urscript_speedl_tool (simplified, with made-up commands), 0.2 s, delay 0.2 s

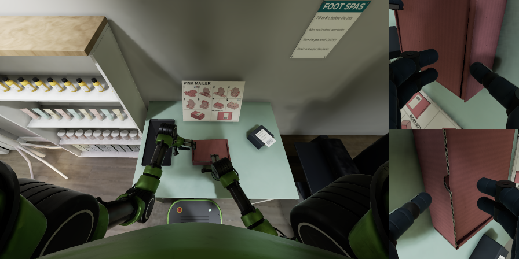R 114 881 282, -5 75 66, -4 -66 75, 49, tips 0 -34 145, 12 32 146, -12 33 146. L -23 865 368, 71 70 -2, -70 71 3, 34, tips 0 26 145, 12 -25 146, -12 -25 146. Base. Head 0 60. Camera 976, 0 87 50, 100 0 0

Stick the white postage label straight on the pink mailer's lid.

right: speedl(in_tool([-0.215, 0.001, -0.005, 0.04, 0.28, -0.17]), a=5)
right: rq_move(154)
right: set_thumb([0.000, 0.000, 0.000])
right: set_index([0.000, 0.000, 0.000])
right: set_middle([0.000, 0.000, 0.000])
left: speedl(in_tool([-0.022, -0.031, -0.014, -0.07, -0.01, 0.02]), a=5)
left: rq_move(181)
left: set_thumb([0.000, 0.000, 0.000])
left: set_index([0.000, 0.000, 0.000])
left: set_middle([0.000, 0.000, 0.000])
set_base([0.000, 0.000, 0.00])
set_head([0.00, 0.00])
